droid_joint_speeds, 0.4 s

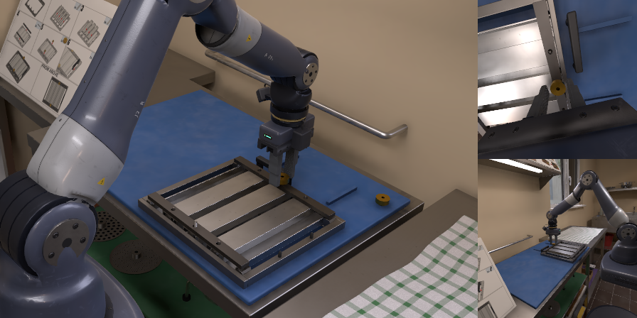R joints -3 43 78 0 58 88, 558 30 67, 0 0 -100, 100 9 0, 35. Torso joints 522. Base. Camera -200 -623 694, 60 61 -51, 73 -68 5

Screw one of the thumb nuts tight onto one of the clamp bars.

[0.00, 0.00, 0.00, -0.01, 0.00, -2.20, 0.68, 0.000, 0.000, 0.000, 0.000]
